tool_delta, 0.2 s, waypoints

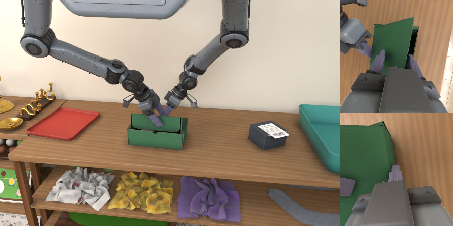R -19 611 1247, -50 86 1, 17 8 98, 0. L -32 560 1128, 51 84 18, -16 31 -94, 61. Base. Camera 1544, 1 43 90, 100 -1 0

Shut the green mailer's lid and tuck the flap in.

R500500501500500500500 L497505503503500502499 B500500500
